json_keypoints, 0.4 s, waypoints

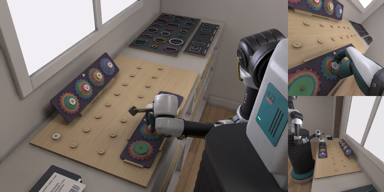R 254 -362 45, 1 -2 -100, 4 -100 2, 21, tips 15 28 124, 24 63 125, 6 64 125, -10 43 56, -22 42 51. Base. Camera 397 357 756, -12 -78 -61, -99 13 2
{"arm": {"points": [252.9, -359.2, 165.2, 252.9, -341.9, 44.8, 254.7, -382.4, 45.8], "thumb": [15.2, 28.2, 124.4], "index": [23.7, 63.2, 125.0], "middle": [5.9, 64.4, 124.5], "ring": [-9.8, 43.2, 56.1], "little": [-21.9, 41.8, 51.3]}, "base": [0.0, 0.0, 0.000]}

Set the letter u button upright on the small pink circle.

{"arm": {"points": [252.9, -359.3, 162.5, 252.2, -339.2, 42.0, 254.2, -384.7, 43.0], "thumb": [15.1, 24.7, 124.6], "index": [23.6, 66.7, 125.2], "middle": [5.9, 67.6, 124.7], "ring": [-10.0, 43.0, 55.8], "little": [-21.4, 41.3, 51.6]}, "base": [0.0, -0.1, 0.000]}
